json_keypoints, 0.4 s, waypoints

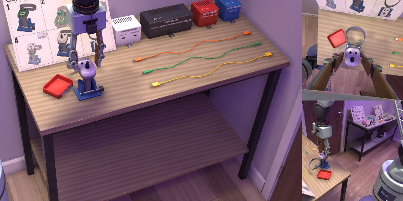R 327 -540 152, 0 1 -100, 1 -100 -1, 74. Base. Camera -1044 -53 1342, 63 -36 -69, -43 -90 7
{"arm": {"points": [327.7, -540.9, 272.3, 326.9, -493.3, 152.6, 327.5, -586.8, 152.0]}, "base": [0.0, 0.0, 0.000]}

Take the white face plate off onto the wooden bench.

{"arm": {"points": [327.7, -540.4, 264.4, 327.0, -493.2, 144.6, 327.7, -586.7, 144.3]}, "base": [-0.1, 0.0, 0.000]}
